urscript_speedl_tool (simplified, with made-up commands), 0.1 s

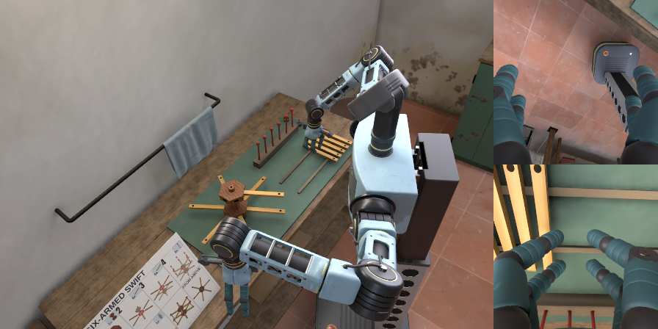R 162 1294 1284, 0 100 -1, -60 -1 -80, 22, tips 19 -19 131, 19 19 131, -19 19 131, -19 -19 131. L -115 921 448, 0 100 0, 17 0 99, 112, tips 19 66 131, 19 -66 131, -19 -66 131, -19 66 131. Base. Camera 1404, -8 73 68, 99 11 0

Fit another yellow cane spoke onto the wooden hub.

right: speedl(in_tool([0.003, -0.083, 0.095, -0.01, 0.07, 0.06]), a=5)
right: rq_move(203)
right: set_thumb([0.000, 0.000, 0.000])
right: set_index([0.000, 0.000, 0.000])
right: set_middle([0.000, 0.000, 0.000])
right: set_ring([0.000, 0.000, 0.000])
left: speedl(in_tool([0.000, 0.000, 0.000, 0.00, 0.00, 0.00]), a=5)
left: rq_move(0)
left: set_thumb([0.000, 0.000, 0.000])
left: set_index([0.000, 0.000, 0.000])
left: set_middle([0.000, 0.000, 0.000])
left: set_ring([0.000, 0.000, 0.000])
set_base([0.000, 0.000, 0.00])
